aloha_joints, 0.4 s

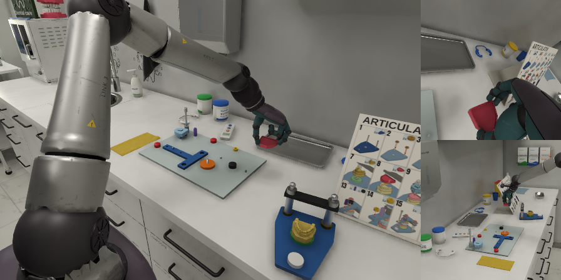R joints -33 40 -42 87 -5 35 55, 648 -24 173, 2 0 -100, 69 -73 2, 52, tips 15 13 124, 24 81 125, 6 80 125, -10 41 59, -22 40 54. Torso joints 680. Base. Camera -3 -321 549, 68 56 -48, 63 -78 -1
[-0.585, 0.701, -0.729, 1.516, -0.090, 0.614, 0.967, 0.54, 0.015, 0.013, 0.124, 0.024, 0.081, 0.125, 0.006, 0.080, 0.125, -0.010, 0.041, 0.059, -0.022, 0.040, 0.054, 0.680, 0.000, 0.000, 0.000]

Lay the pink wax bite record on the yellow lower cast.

[-0.380, 0.455, -0.685, 1.823, -0.125, 0.384, 0.670, 0.39, 0.016, 0.018, 0.124, 0.023, 0.079, 0.125, 0.006, 0.077, 0.125, -0.010, 0.042, 0.059, -0.021, 0.040, 0.054, 0.680, 0.000, 0.000, 0.000]
